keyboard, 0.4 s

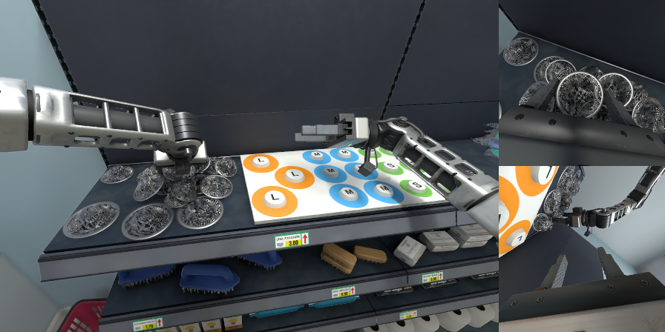R 124 198 440, -100 0 1, -1 -60 -80, 58. L -193 310 475, -34 74 58, 92 14 36, 87. Base. Head -10 33. Camera 1372, 0 54 84, 100 0 0

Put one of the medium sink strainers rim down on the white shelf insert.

R> a12 s2 k1 z48 L> d14 r44 s5 i1 q1 l7 x8
